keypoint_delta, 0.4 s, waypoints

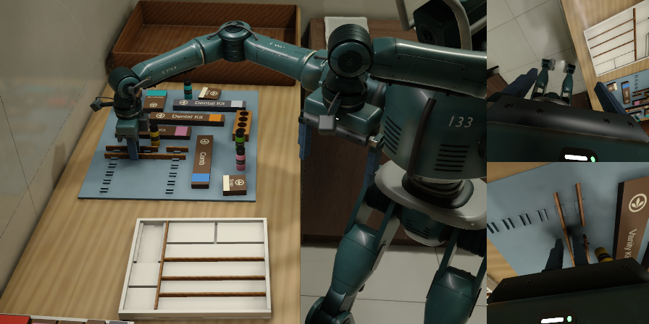R -285 926 1212, 0 100 0, 3 0 100, 19. L 150 608 760, 0 100 0, -80 0 60, 110. Base. Camera 956, 0 62 78, 100 0 0

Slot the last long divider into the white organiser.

R500500500500500519499500481 B500500500
